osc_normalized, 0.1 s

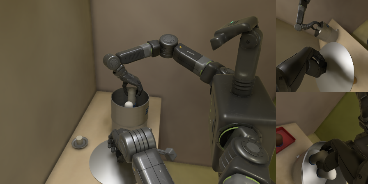R 474 -273 236, 0 0 -100, -92 -40 0, 36, tips 15 22 124, 21 72 125, 4 73 125, -12 67 122, -27 69 109. L 392 204 307, 34 -1 -94, -20 98 -9, 18, tips 13 -32 124, 21 -64 125, 4 -66 125, -12 -60 122, -28 -63 110. Base. Camera 255 658 854, 17 -83 -54, -97 -22 4

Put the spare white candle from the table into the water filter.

[0.000, 0.005, -0.021, 0.000, 0.001, -0.007, 0.57, 0.000, 0.000, 0.000, 0.000, 0.000, 0.000, 0.000, 0.000, 0.000, 0.000, 0.000, 0.000, 0.000, 0.000, 0.000, 0.000, 0.000, 0.000, 0.000, 0.000, 0.000, 0.93, 0.000, 0.000, 0.000, 0.000, 0.000, 0.000, 0.000, 0.000, 0.000, 0.000, 0.000, 0.000, 0.000, 0.000, 0.000, 0.000, 0.000, 0.000]
